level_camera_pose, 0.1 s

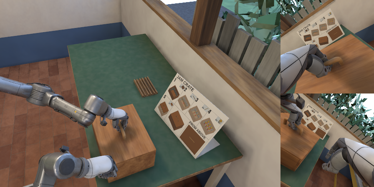R -112 793 385, 13 99 5, 92 -14 37, 9, tips 16 32 135, 16 69 136, 7 47 80, -11 43 71. L -79 867 655, 2 100 -9, -88 -2 -48, 0, tips 18 -46 132, 26 -53 135, 5 -49 132, -11 -51 129. Base. Camera 1046, 2 68 73, 100 -2 0
R472698346513599505592486537009t500500500i500500500m500500500r500500500 L480717414502600491412498452000t500500500i500500500m500500500r500500500 B500500500

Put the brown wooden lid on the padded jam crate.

Rt500501499 L480718414502600491412498452000t492476489i494517491m501502499
